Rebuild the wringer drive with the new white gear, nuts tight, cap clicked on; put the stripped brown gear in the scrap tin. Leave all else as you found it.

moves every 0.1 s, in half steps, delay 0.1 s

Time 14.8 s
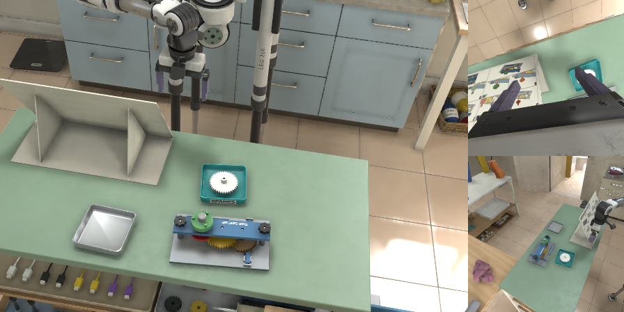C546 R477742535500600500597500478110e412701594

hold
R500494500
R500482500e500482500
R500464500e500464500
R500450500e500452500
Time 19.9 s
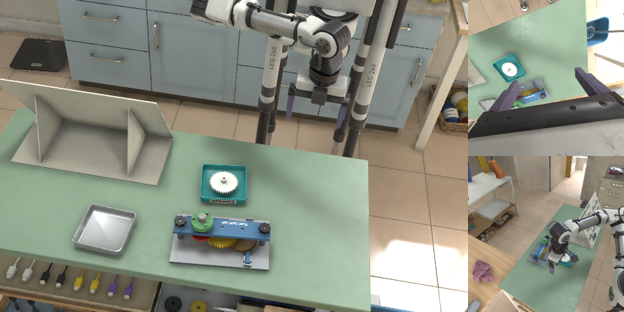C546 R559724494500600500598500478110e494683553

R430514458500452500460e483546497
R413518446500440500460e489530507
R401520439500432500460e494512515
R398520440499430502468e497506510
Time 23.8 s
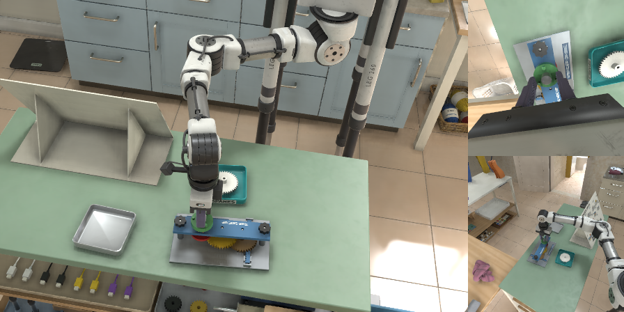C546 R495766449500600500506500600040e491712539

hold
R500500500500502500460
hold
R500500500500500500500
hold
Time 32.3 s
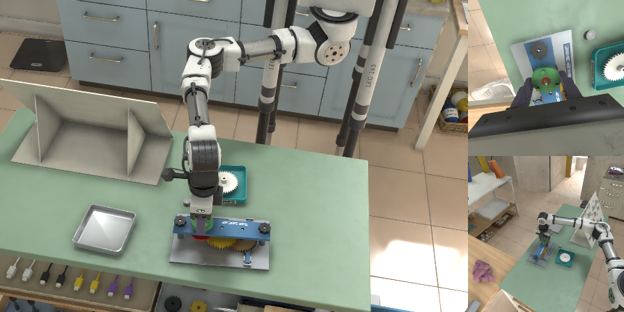C546 R495770449501600501506499600053e491713539

R541472542500480500500e489488535
R557504558500470500500e485500551
R565524567500466500500
R570536572501464498500
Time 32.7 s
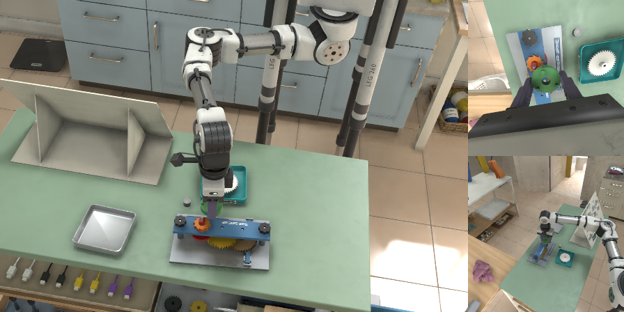C546 R502763456500600500494500600053e489709545

R570540572503464499500
R570542572503464499500e490518550
R570542572503464499500e491516548
R567540573501464498500e495516541
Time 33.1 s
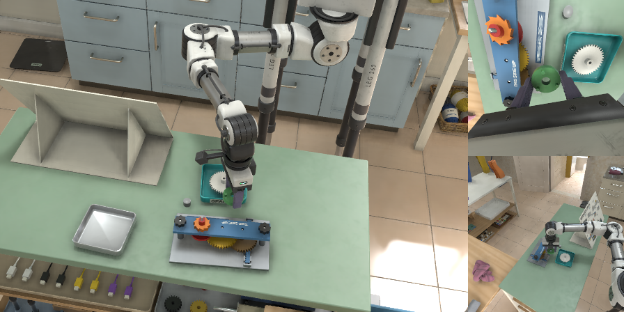C546 R516770471500600500469500595053e487714555

R568538571501464498500
R570542572501464498500
R567540568501466498500
R556548559502472501500
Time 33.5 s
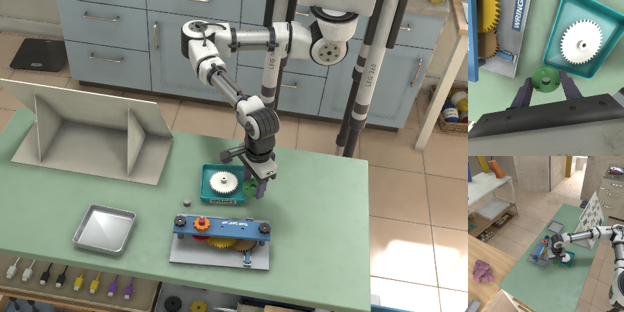C546 R530778485500600500446500584053e486717564

R540552543502478501500
R521546524
R509534508
R502520501e499506502
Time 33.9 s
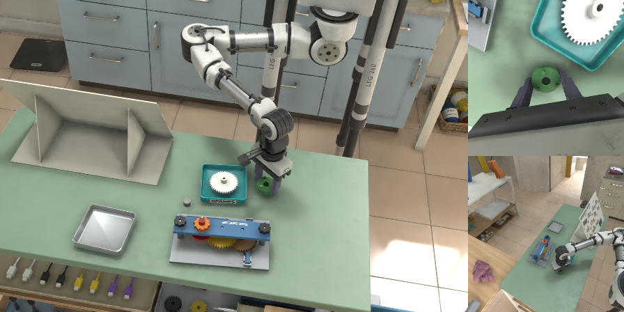C546 R538787494500600501434499575053e486723567

R500512500500500500515
hold
hold
hold
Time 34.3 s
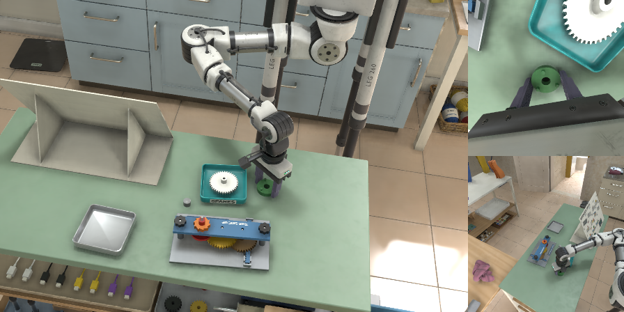C546 R539789495500600501434499575058e486723567

hold
hold
R502484497
R499458493500502500493
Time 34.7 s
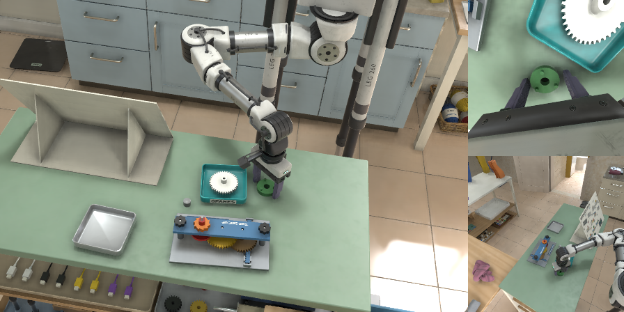C546 R539789495501600500434500575067e486723568

R482438478500508500500
R463436463500518500500
R445446443500528500500e499468477
R433458432500534500500
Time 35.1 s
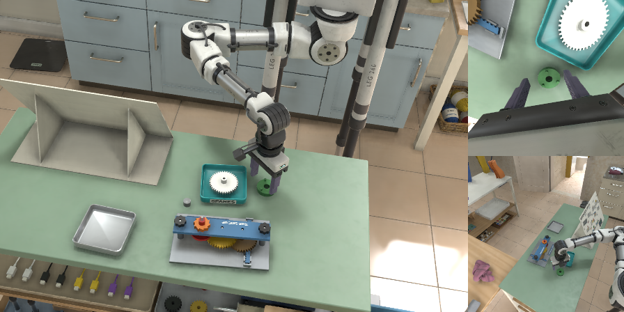C546 R534778490501600500440500580064e486719566

R427462426500538500500
R428464425499538502500
R428462425499538502500e506474457
R428464425499538502500
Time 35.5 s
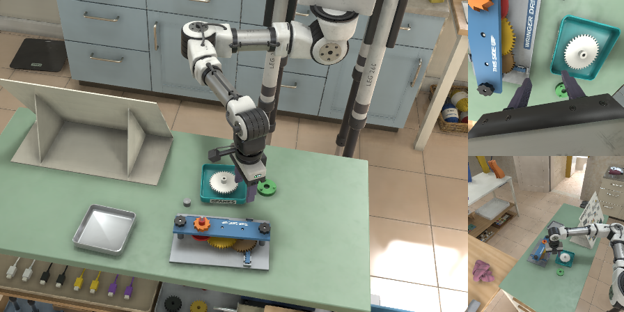C546 R520771475501600501462499593060e486715559

R427462426499538502500
R429462427499538502500
R429464427499536502500e515476444
R432468429497534501500
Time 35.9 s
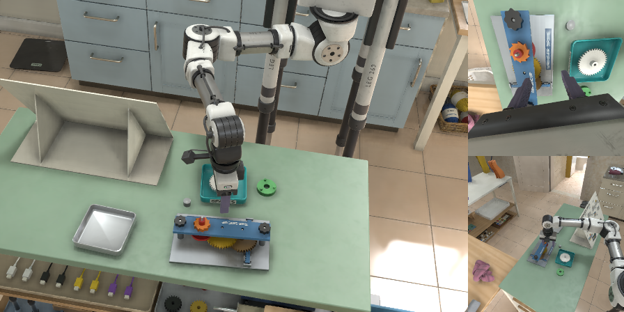C546 R505763460501600501488499599060e488711549

R445488443497528501500
R463512463500520500500
R482522483
R494516494
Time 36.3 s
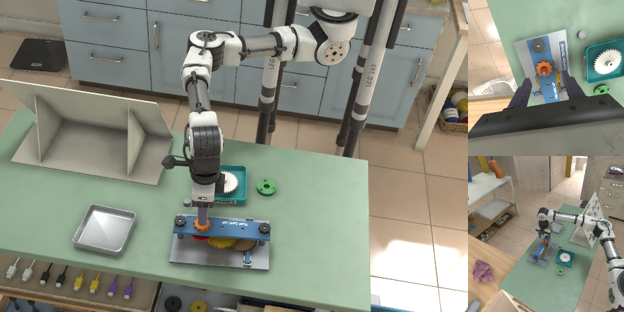C546 R496762449501600501506499600060e491709539

R498508499
hold
R500502500
hold
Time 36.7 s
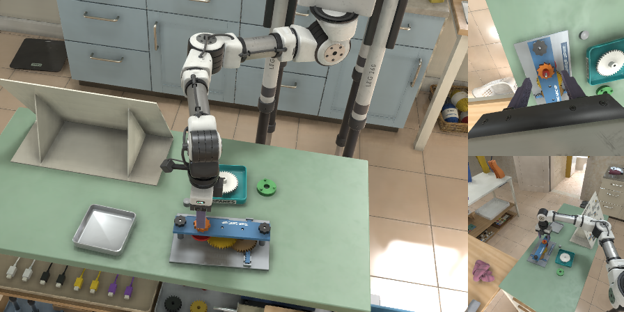C546 R495764449501600501506499600060e492710538

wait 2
R500518500
R498534499
R498546499e498520503
R498544499e499514502
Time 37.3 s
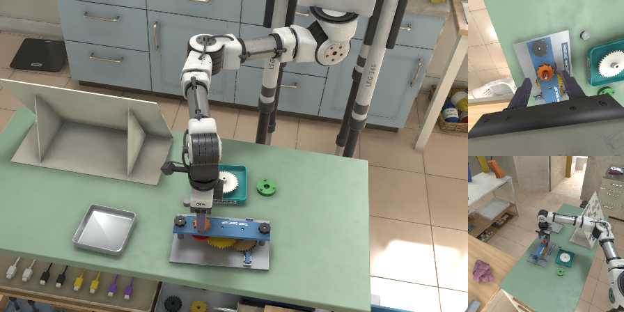C546 R495767449501600501506499600060e491712539

R500530500e499512502
R500518500e500508500
Re500500500
hold
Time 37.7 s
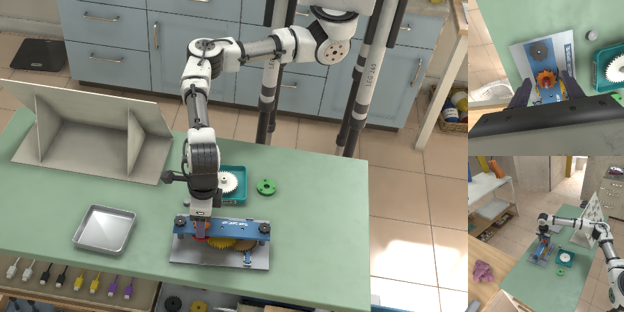C546 R495773449501600501506499600060e491714539

hold
R502500501499500502460
R500500500499500502460
R500500500500500500460
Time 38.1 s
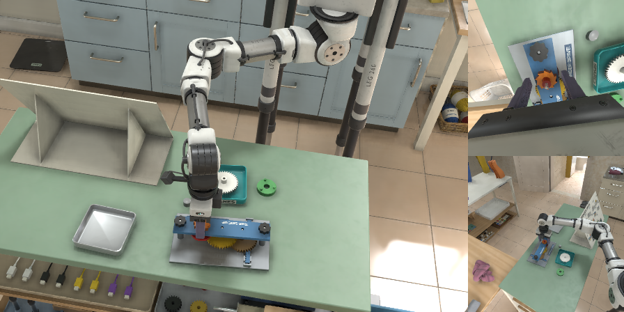C546 R495774449500600501506499600060e491714539

hold
R500500500500500500460
R500500500500500500460
R500500500500500500490
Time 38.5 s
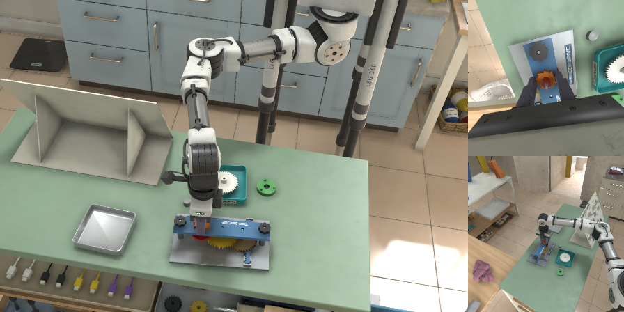C546 R495774449500600501506499600038e491714539

R500500500500500500490
R500500500500500500490
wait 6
R500486500
R502470501
R502450501
R497444498
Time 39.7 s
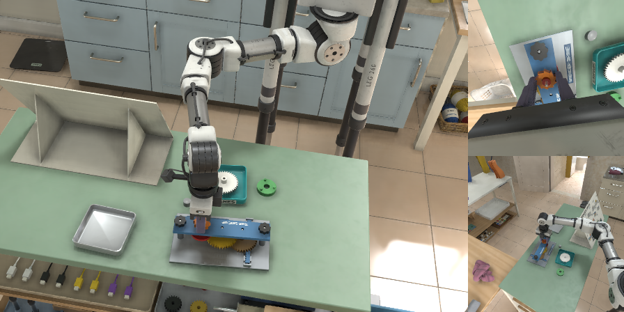C546 R495771449500600501506499600038e491713539

R466456490
R434480479e510490478
R406508472e514502467
R398530469e518510455
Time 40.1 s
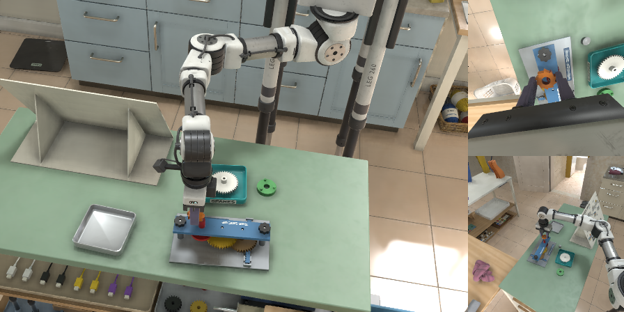C546 R489763447500600501506499600038e492710536

R407562473
R428584477
R452600484
R469596489
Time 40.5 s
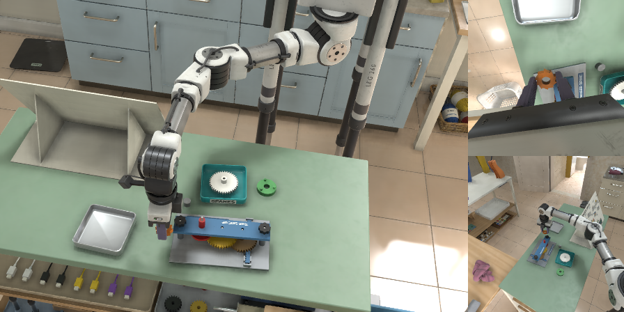C546 R472773442501600501506498600038e496715527

R484572496
R494544499e504516498
R500522500
R500512500500500500516
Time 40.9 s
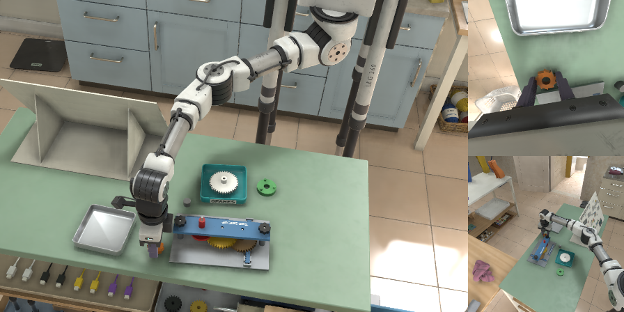C546 R467788440500600501506499600038e498722524

R500508500
hold
hold
hold
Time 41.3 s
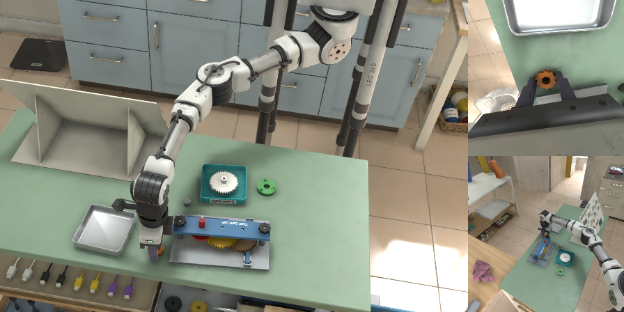C546 R468790440500600501506499600048e498723524

hold
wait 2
R500484500
R502466501500504500494
R503436502498524499500
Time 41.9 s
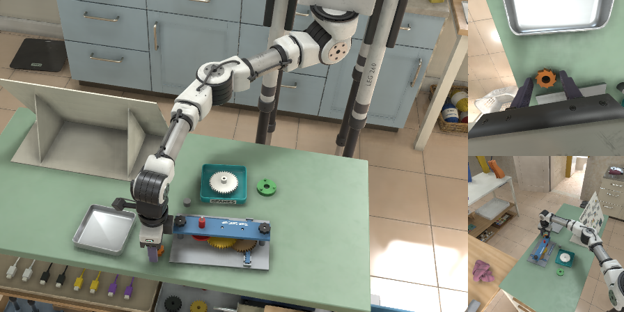C546 R468788440500600501506499600054e498722524

R509416505498548499500
R509412508500570500500
R515428511500584500500e492458514
R516452509500594500500e494464515
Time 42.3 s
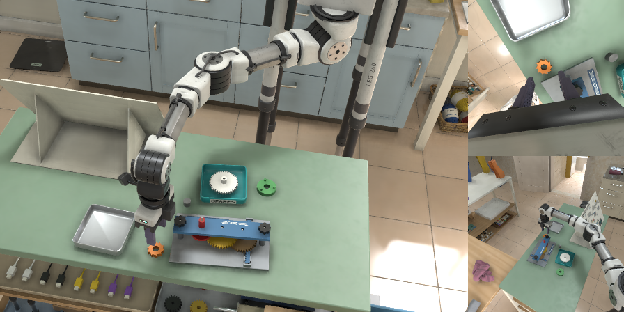C546 R469772441500600500541500591048e497716527

R515468511500600500500
R516478509501600498500
R514486508501600498500
R514490508500600500500e495492513
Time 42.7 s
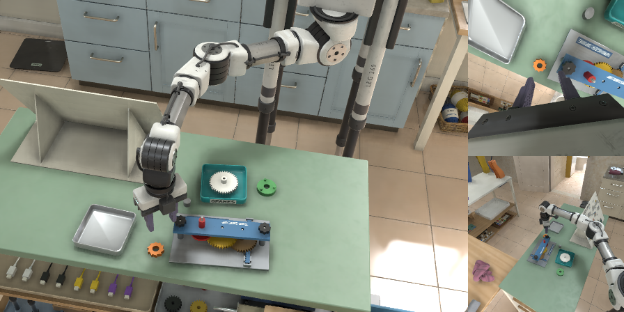C546 R472766443500600501589500546048e495711530

R513490510500600500500e495486518
R515490511498600499500e493488517
R515490511500600500500e495492513
R516490509500600500500e495496513
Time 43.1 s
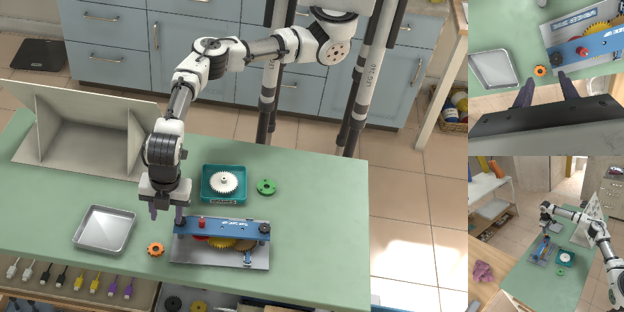C546 R475764445500600500598500478048e494709532

R514490508500600500500e497490514
R515492511498600499500
R513490510500600500500
R513490510500600500500e497490510
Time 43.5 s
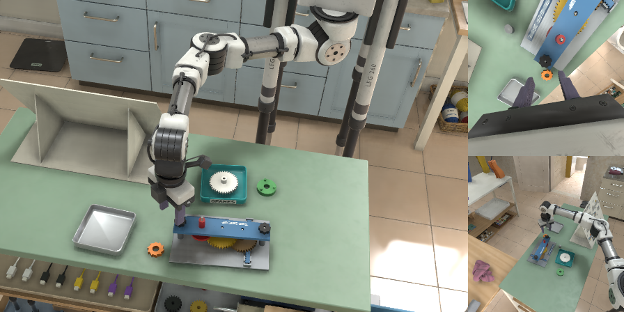C546 R478762447500600500561500421048e493708535

R514490508500600500500e498490512
R515492511498600499500e495492513
R516496509498598499500e496494511
R512510507500588500500e497500510
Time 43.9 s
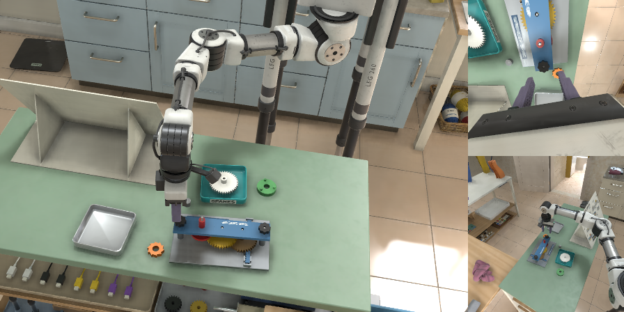C546 R481760449500600500497500400048e492706538

R510520506500572500500e497502510
R504520505500544500500
R501512503
R500508500
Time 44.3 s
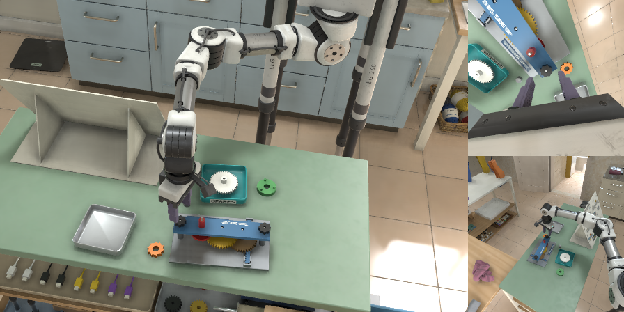C546 R482763450500600501456501410048e492706539

hold
hold
hold
R501516498
R502534497500498500500
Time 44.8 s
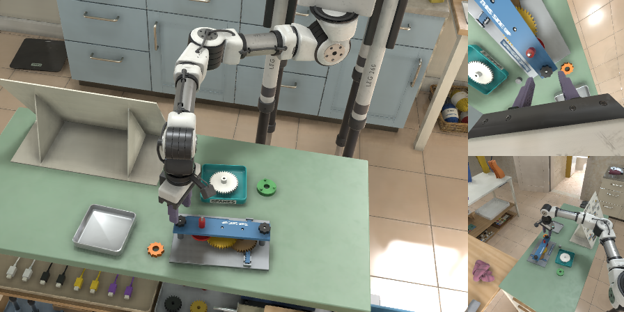C546 R482764450500600501456501410048e491707539

R502548497
R501544498
R500532500
R500516500
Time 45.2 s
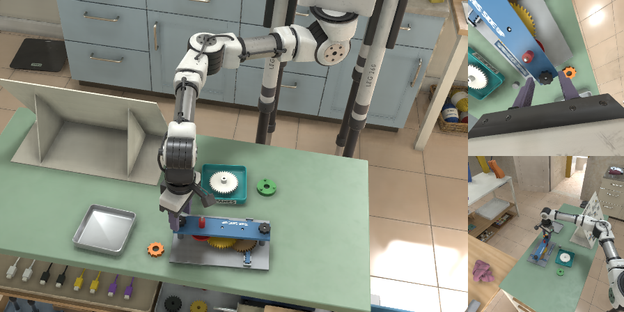C546 R483772450500600501457501410048e491711539

hold
hold
R500500500500500500460
R499500502500500500460
R499500502500500500460
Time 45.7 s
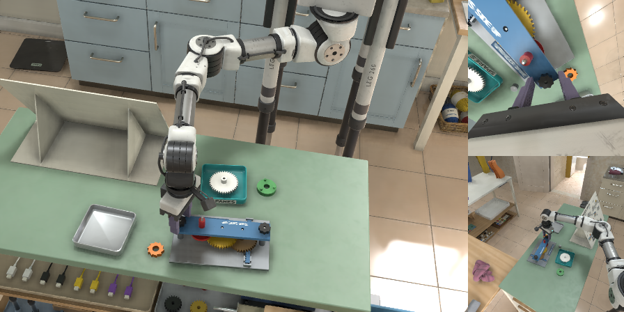C546 R483774450500600501457501410048e491712539

R500500500500500500460
R501500498500500500470
hold
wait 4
R501500498500456500500e501496503
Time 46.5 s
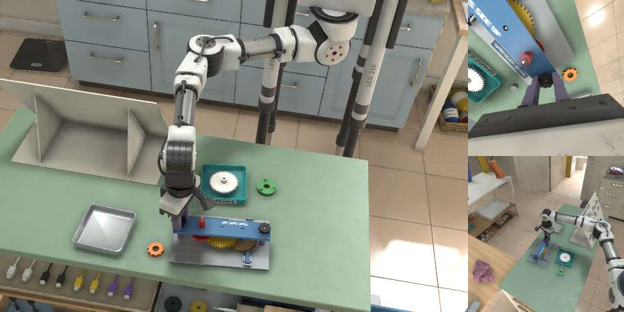C546 R482774450500600501457501410026e491712539

R501500498500410500500
R501500498500384500500e500498500
R503500499500382500500
R503500499503382499500
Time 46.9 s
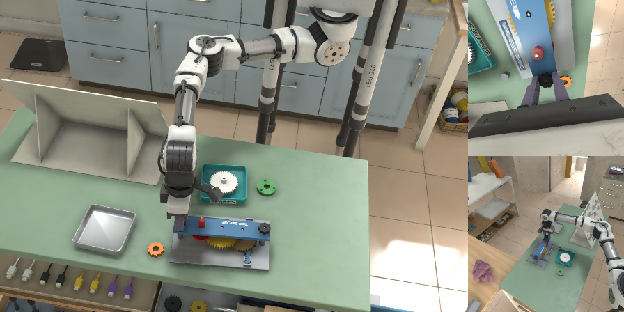C546 R482774450500600500503500400026e491712539

R503500499503382499500e501506498
R503500499502382501500
R502500501502382501500e500500500
R502500501502382501500
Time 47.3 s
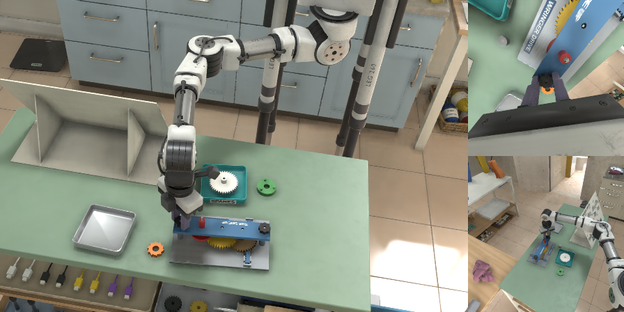C546 R482774450500600500574500433026e491713540

R502500501502382501500e501494498
R502500501502384501500
R502500501502382501500
R502500501502382501500e500498500
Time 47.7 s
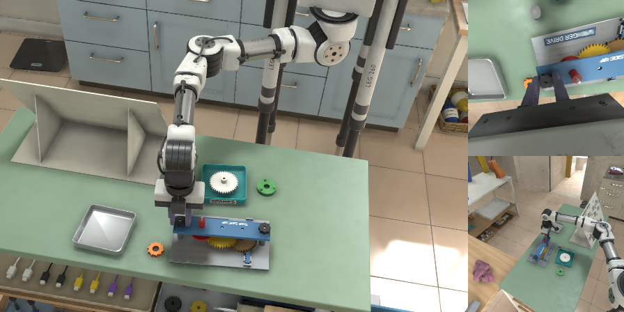C546 R482773450501600500600499506026e491714540

R502500501502382501500
R502500501502382501500
R502500501502382501500e500502496
R502500501502382501500
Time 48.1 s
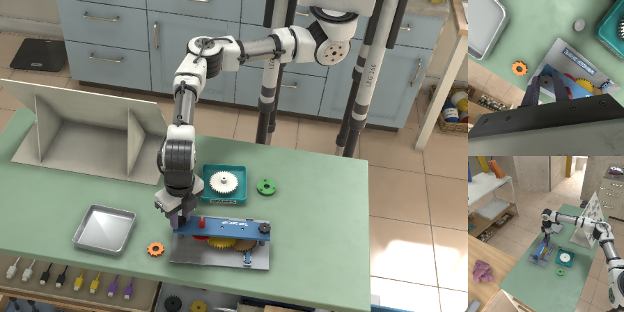C546 R482773450501600500565500576026e491714540

R502500501502382501500e501496498
R502500501502382501500
R502500501502382501500e501496498
R502500501502382501500
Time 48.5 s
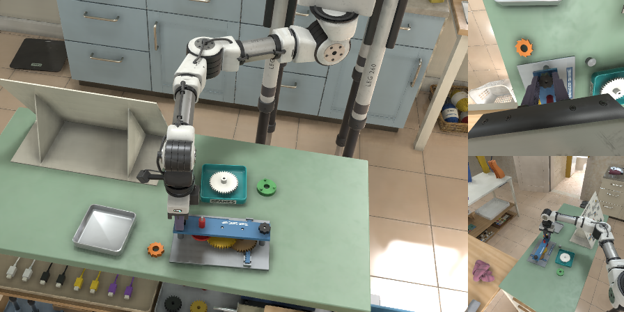C546 R482773450501600500490500599026e491714540

R500500500502382501500
R500500500502382501500e501500498
R500500500502390501516
R500500500502428501500
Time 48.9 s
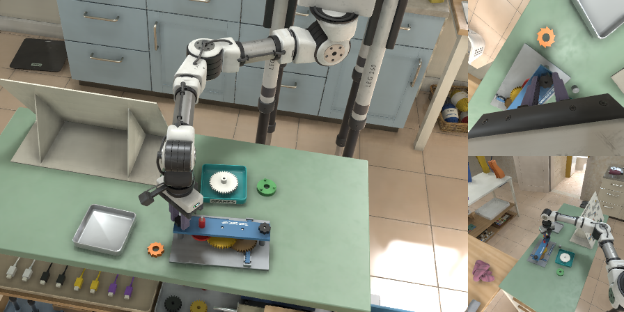C546 R482773450501600500421501561026e491715539

hold
hold
hold
hold
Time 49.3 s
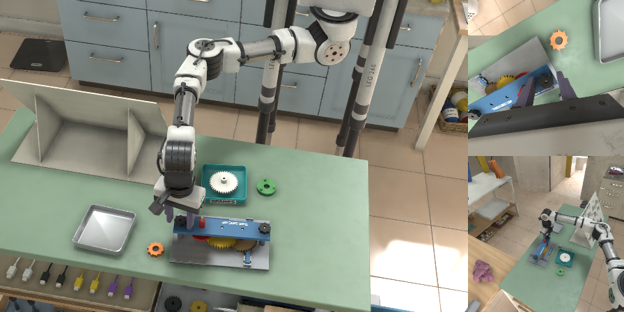C546 R482773450501600501406500533042e491715539

R502500501500546500500e500494504
R502500501500594500500
R502500501499620502500e500496504
R500500500499622502500
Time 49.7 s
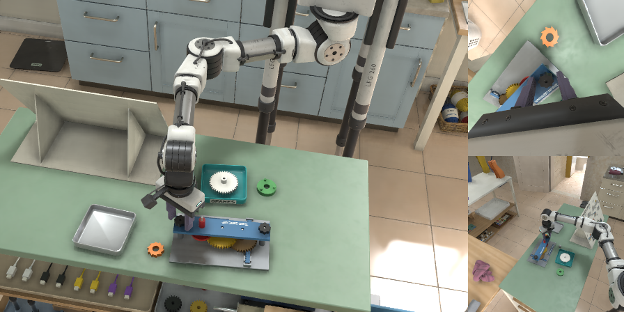C546 R482773450501600501426500568042e491714539

R500500500500622500500e501496503
R500498500498624499500
R500500500500624500500e501496503
R500500500500622500500
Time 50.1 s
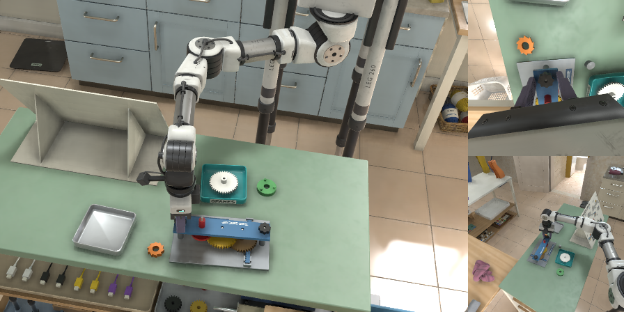C546 R482773450500600500502500600042e491714539

R500500500500622500500e500496496
R500502500500622500500
R500500500500622500500e501496503
R500502500500622500500
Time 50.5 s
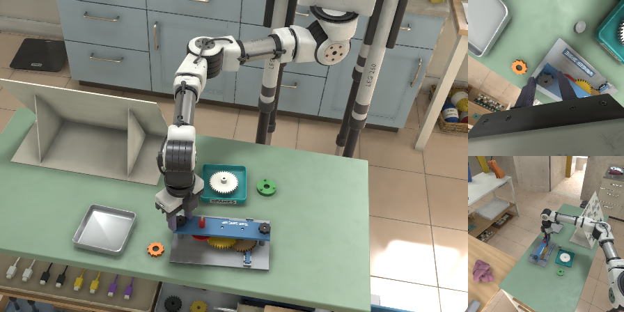C546 R482773450500600501576499565042e491714539

R500500500499622502500e500492500
R500498500499622502500
R500498500499622502500
R500500500498622499500e500496500
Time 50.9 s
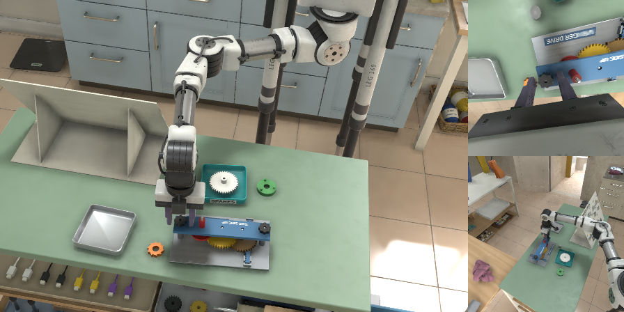C546 R482773450500600501599500486042e491713539

R501502498498622499500
R500500500498624499500
R500500500500624500500e501498503
R500500500500622500500
